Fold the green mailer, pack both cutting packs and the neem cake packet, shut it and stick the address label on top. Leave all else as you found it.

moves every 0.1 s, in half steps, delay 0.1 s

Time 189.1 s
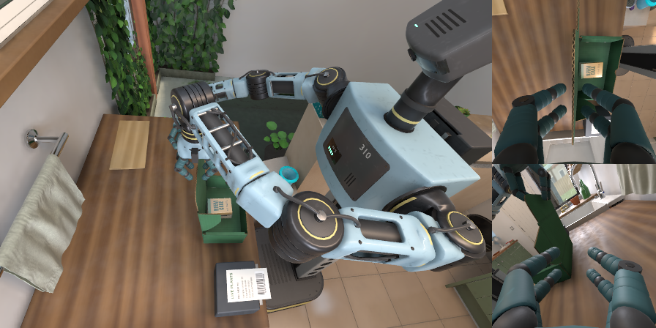C550 R476658394518516403413549492038t519473631i519527631m481527631r481473631e537619447 L492629347506600500600494507021t519519631i519482630m481482630r481518630e540582290

L511562500t500499501i500500501
L510554499t500492497i500511496m500511496r500489496
L510538499t500499500i500499501m500499501r500500501
Lt500491496i500513495m500513495r500487495
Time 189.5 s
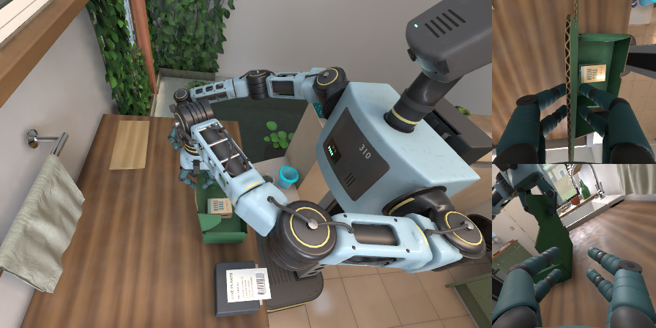C550 R476657394518516403413549492038t519473631i519527631m481527631r481473631e537619448 L493639347507600501600493507007t519512629i519489629m481489629r481511629e540587289

Lt500504502i500494503m500494503r500506503
Lt500499502i500500502m500500502r500500502
Li500494503m500494503r500506503
Lt500497501
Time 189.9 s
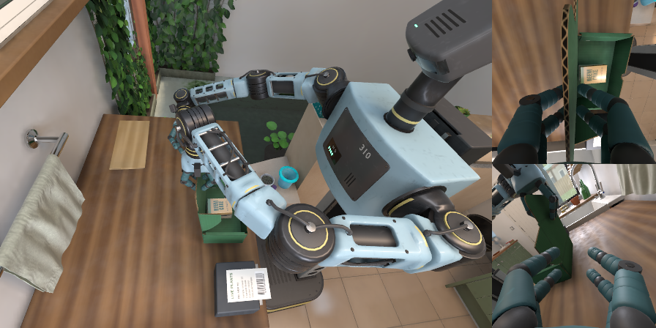C550 R476657394518516403413549492038t519473631i519527631m481527631r481473631e537619448 L494641347507600501600493507007t519512631i519489630m481489630r481511630e540589288

Lt500495500
Lt500495500
Lt500495500
Lt500490495i500519492m500518492r500482492
